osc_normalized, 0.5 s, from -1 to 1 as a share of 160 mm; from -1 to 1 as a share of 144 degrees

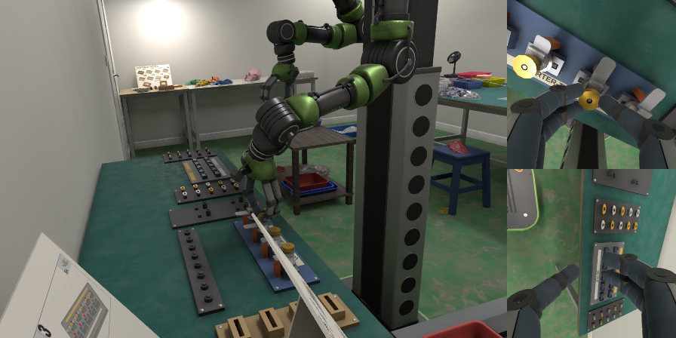R 224 -198 249, 47 7 -88, 87 12 48, 26, tips 0 -22 145, 12 21 147, -12 21 147. L 435 236 70, -1 3 -100, 38 -92 -3, 16, tips 0 17 145, 12 -17 147, -12 -16 146. Base. Camera 706 1007 450, -30 -90 -31, -94 33 -6

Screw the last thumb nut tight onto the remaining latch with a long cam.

[0.002, 0.001, 0.000, 0.000, 0.000, 0.000, 0.60, 0.000, 0.000, 0.000, 0.000, 0.000, 0.000, 0.000, 0.000, 0.000, -0.014, 0.005, -0.002, 0.001, -0.005, -0.390, 0.98, 0.000, 0.000, 0.000, 0.000, 0.000, 0.000, 0.000, 0.000, 0.000, 0.000, 0.000, 0.000]
